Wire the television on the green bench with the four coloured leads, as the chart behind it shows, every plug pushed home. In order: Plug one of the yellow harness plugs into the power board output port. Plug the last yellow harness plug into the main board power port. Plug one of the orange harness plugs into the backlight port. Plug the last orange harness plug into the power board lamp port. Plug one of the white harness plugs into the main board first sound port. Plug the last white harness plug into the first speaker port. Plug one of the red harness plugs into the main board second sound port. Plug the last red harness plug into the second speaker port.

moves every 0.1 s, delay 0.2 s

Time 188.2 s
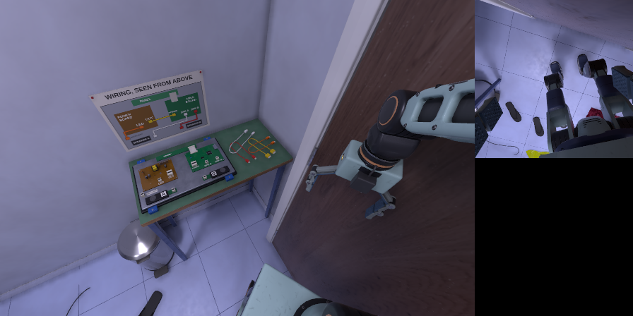C550 R567614308500600500587500450138e545498236

hold
B501501503
B503502512
B506504524
B509506536
B512508547
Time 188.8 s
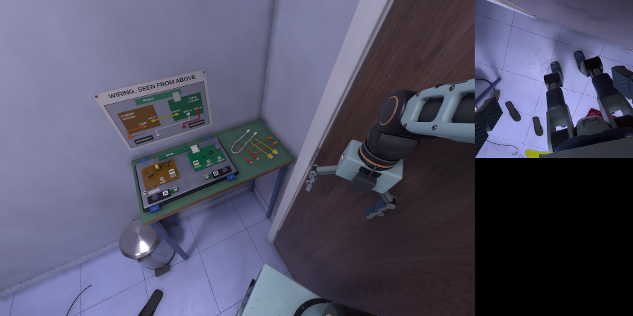C550 R567614308500600500587500450138e545498236

B514509556
B515511563
B516512569
B518513574
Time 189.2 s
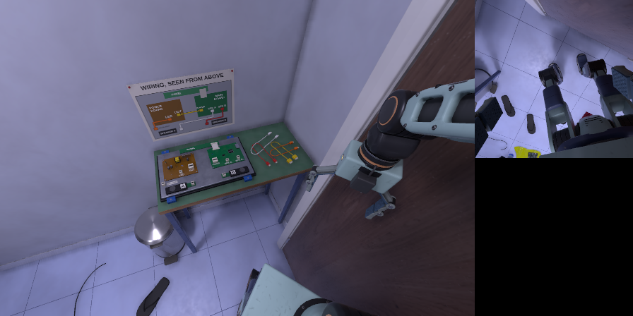C550 R567614308500600499587500450138e545498235

B519513577
B518513576
B517513574
B517513571
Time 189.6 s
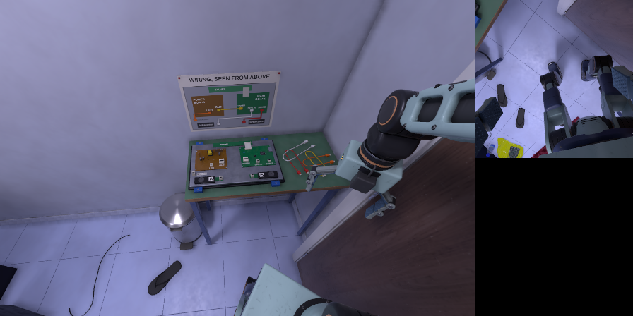C550 R567614308500600499587500450138e545498234

B516511564
B514510558
B512508549
B509506538
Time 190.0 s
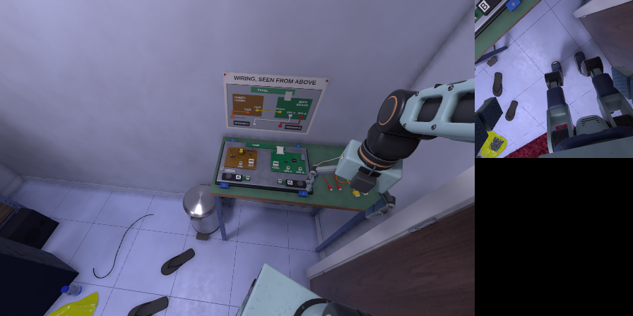C550 R567614308500600499587500450138e545497235

B506504527
B504503516
hold
hold
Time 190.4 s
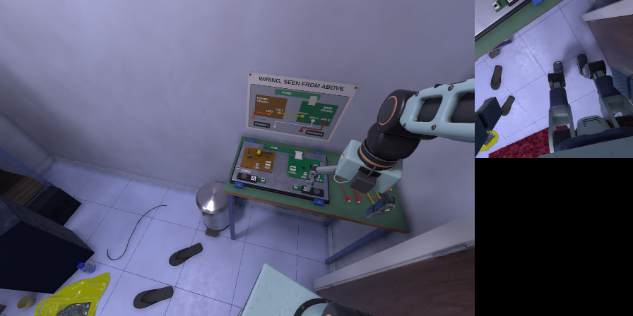C550 R567614308500600499587500450138e545498236

hold
hold
hold
R504503502499499500460
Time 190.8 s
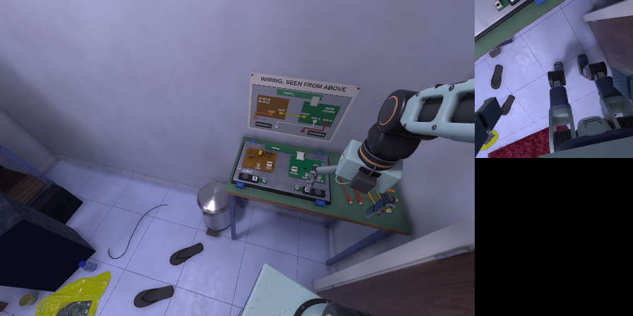C550 R567614308500600500587500450138e544498236

R510507504498498500460
R518514508495496500460
R526520511493493499460
R535526514492491499460
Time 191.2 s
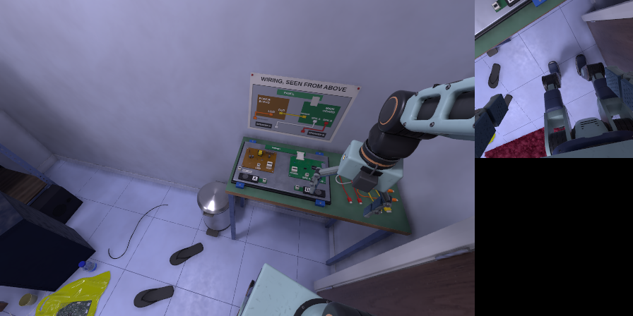C550 R570616309500600497588499452120e546498239

R541530516491490500460
R544532518489489500462
R545533518489489500500
R544532518490489500500
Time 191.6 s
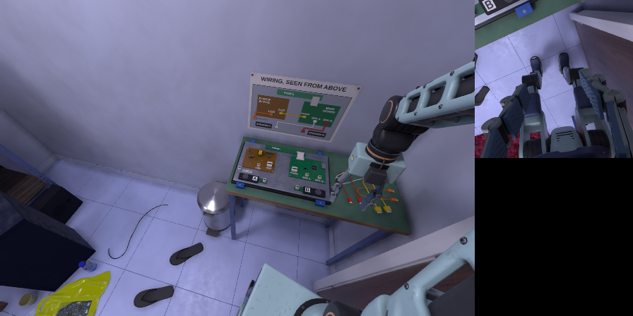C550 R586628315501599483594493466063e554502262

R545531519490489500500
R546530519490490501500
R548529519490489501500
R550528519489489502500
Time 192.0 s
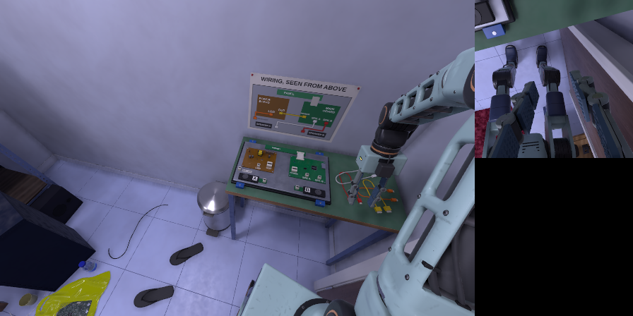C550 R605642324504594466598490483047e567516287

R548526520489490502500
R548526520490490502500
R546527518490491503500
R539528515491492503500
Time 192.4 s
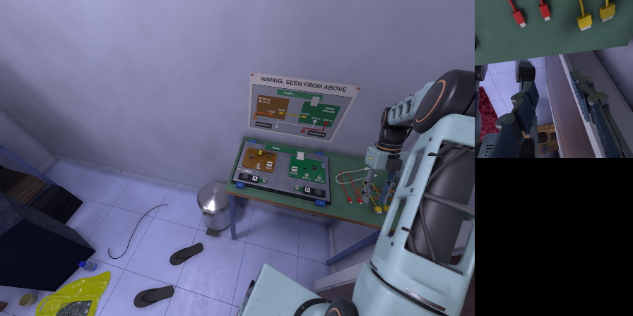C550 R626655332506587451600493500047e581540304

R529528512493493502500
R517524508496495501500
R510521504497496500500
R505514502
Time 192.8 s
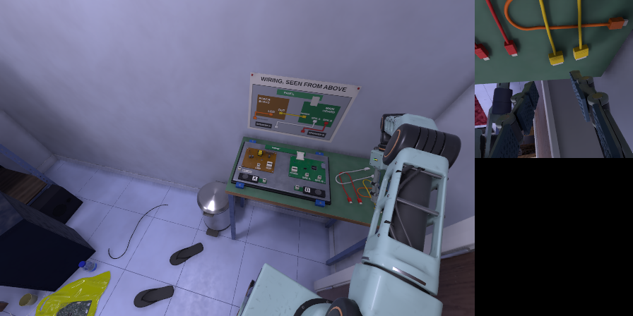C550 R641667338507580441599500511047e591571312

R501509502499499500500
hold
R500501500
hold
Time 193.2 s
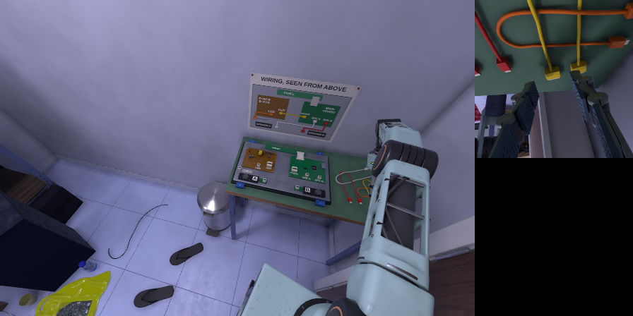C550 R643672339508578439599501514047e592583313

hold
R500500500500500500485
R500502499500501500500
R500503498500502500500
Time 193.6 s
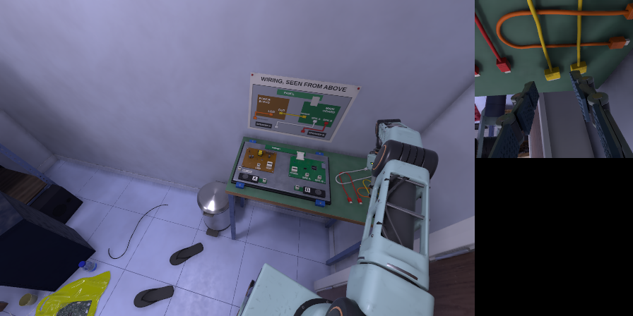C550 R643672339508579439599500514046e592583313

R500504497500502500500
R500504497500502500500
R500504497500502500500
R500503497500502500500
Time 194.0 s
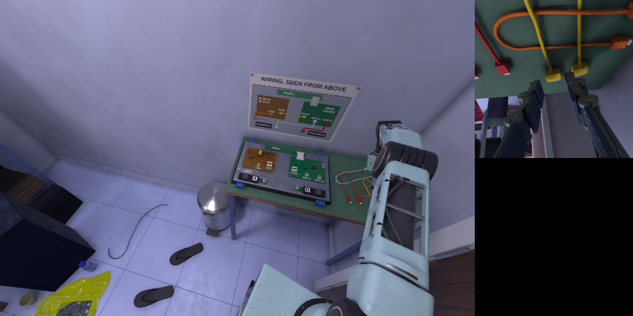C550 R643674338507579439599500512032e593584313

R500503498
R500504499
R501504499
R501504499
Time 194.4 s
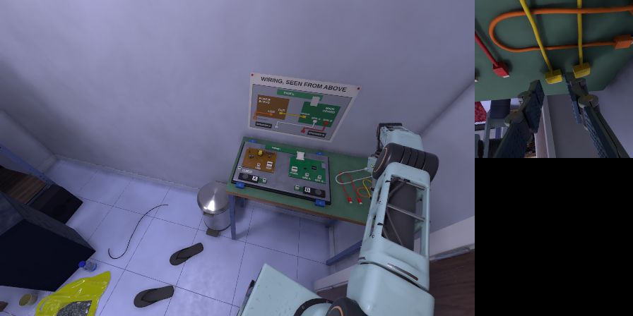C550 R643676337506579438600500509032e593585313

R501504499
R500504499
R500504499
R501504499
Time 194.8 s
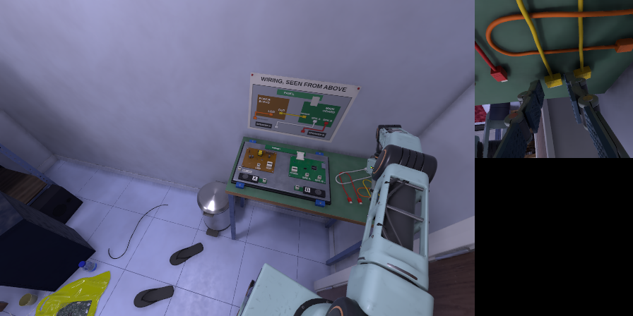C550 R643677336506579438600500509032e594586313

R501504499
R501504499
R500500500
hold
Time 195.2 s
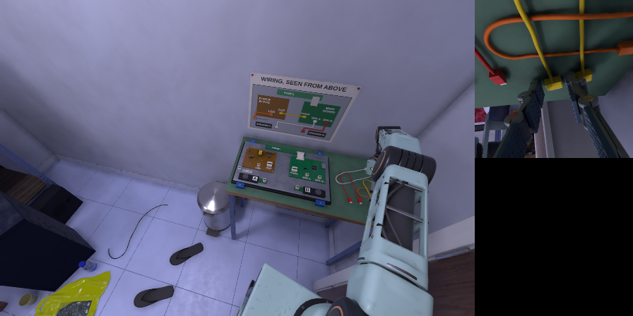C550 R643678336506579438600500509031e594587313

hold
hold
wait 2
R500500500500500500490
R500500500500500500468
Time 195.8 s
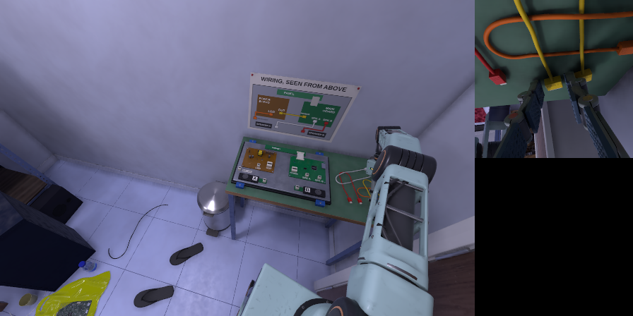C550 R643678336506579438600500509031e594587313

hold
hold
hold
hold
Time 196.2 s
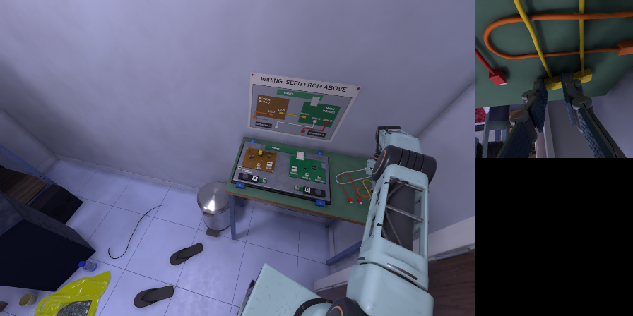C550 R643678336506579438600500509021e594587313

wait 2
R500500498
R500499495
R500497491501501500500
R500495488501501499500
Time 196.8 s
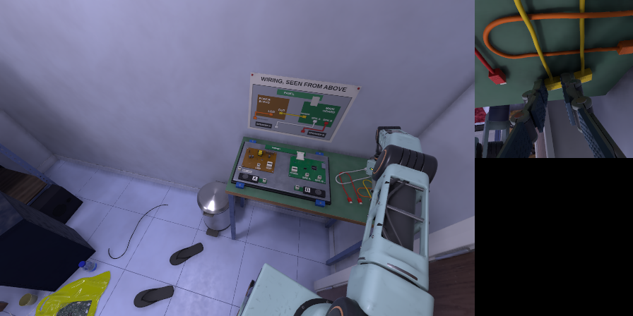C550 R643678335506579438600500509021e594586313

R498490485502501499500
R496484483504501498500
R494477483507503496500
R492471485509504495500
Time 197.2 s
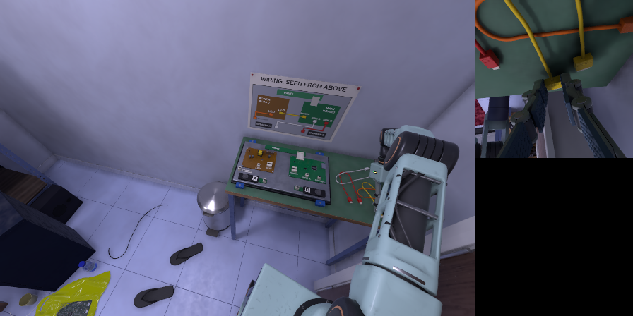C550 R643675329506580440600498508021e593575311

R490465489511506494500
R488461493514507493500
R486459499517509492500
R484456505520510492500
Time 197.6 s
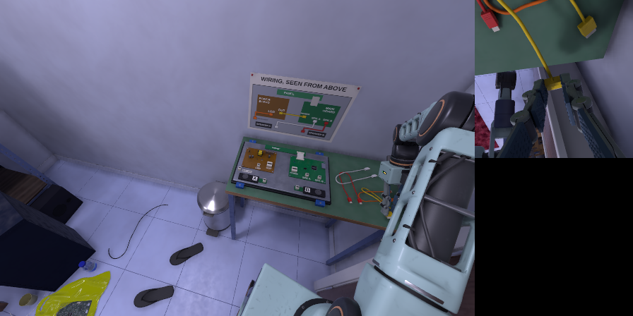C550 R640662324510588454599488500021e589548305

R483457508522511492500
R484459510523512493500
R484460513524513494500
R484462514524512495500
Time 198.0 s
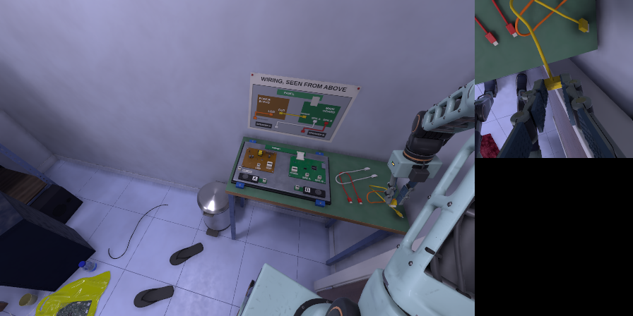C550 R633643326517597482596479479021e577522289

R484463513524512496500
R485465512523511497500
R487470511521509498500
R489475510518508499500
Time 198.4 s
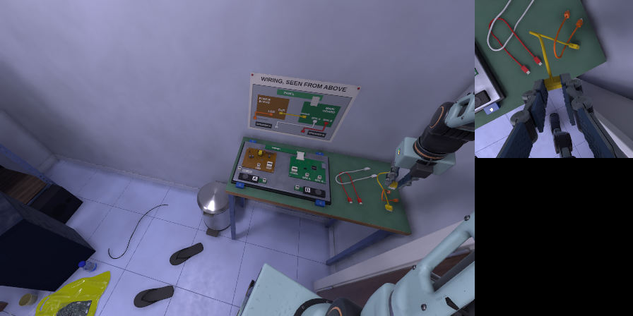C550 R626626332525596514588484455021e565506270

R492480507515507500500
R494484506511505500500
R496490504507503500500
R497494503505501500500
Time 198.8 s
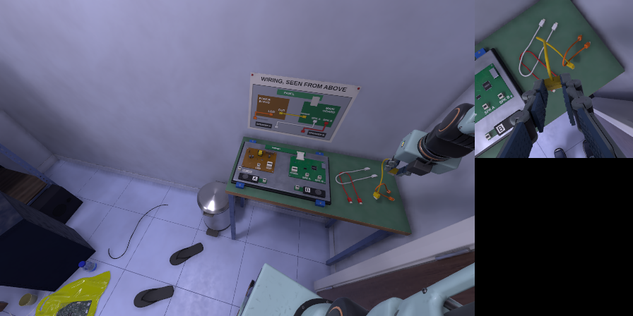C550 R621616336529589535581497442021e558501256

hold
R500499500
hold
hold
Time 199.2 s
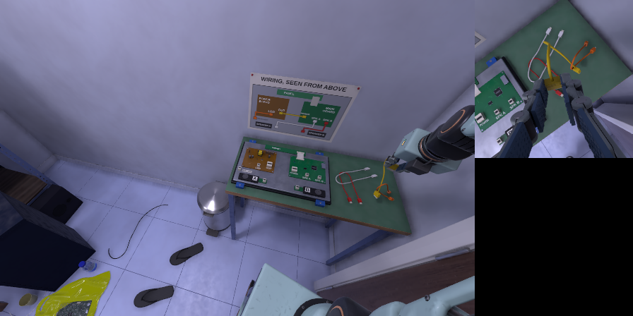C550 R620613337530587540580500441021e556500253

hold
hold
hold
hold
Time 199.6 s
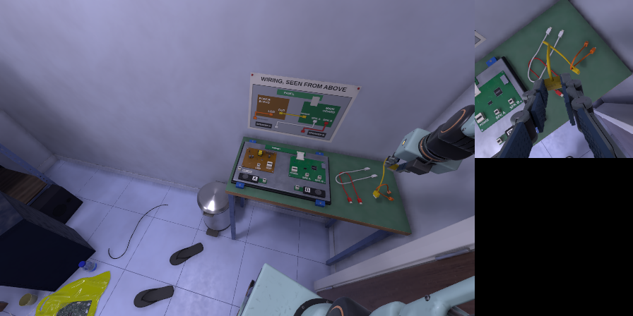C550 R620613337529587540580500441021e556500253

hold
hold
hold
hold
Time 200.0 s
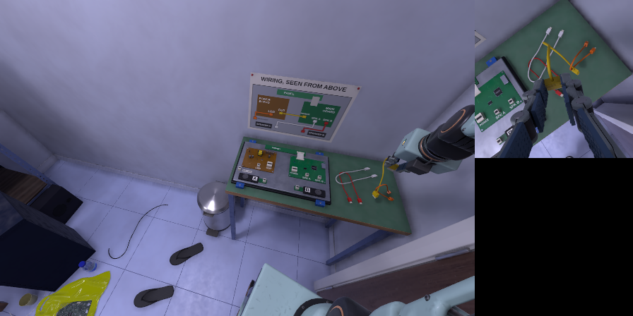C550 R620613337529587540581500441021e556500253

hold
hold
hold
hold
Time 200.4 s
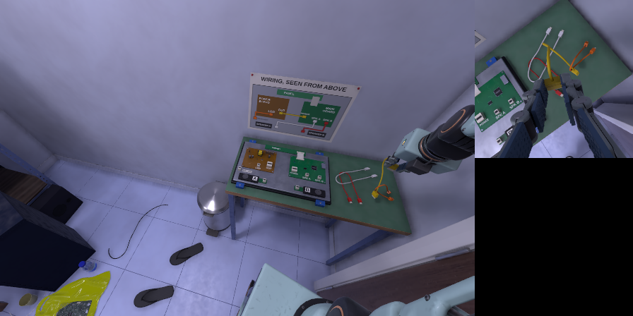C550 R620613337529587540581500441021e556500253

hold
R501496501
R503492502501501499500
R505486505
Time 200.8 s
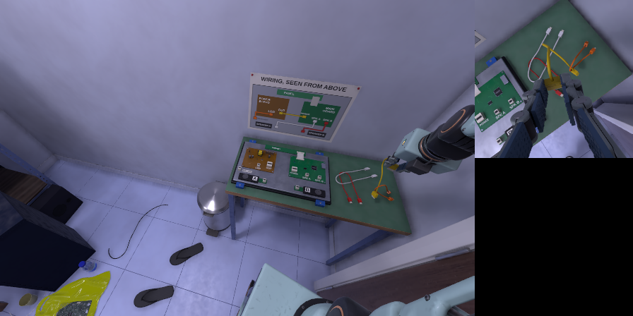C550 R620613337529587540581500441021e556500253

R508480507502501499500
R510475509502500499500
R511473509502500498500
R511474509502501498500
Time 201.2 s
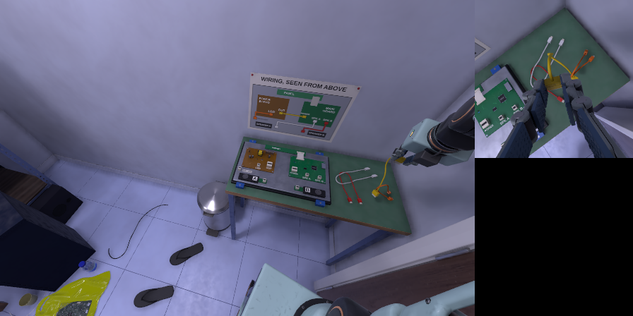C550 R623606339531585542580500440021e555499251

R509477508502501498500
R506484505
R504491503501500499500
R502496502
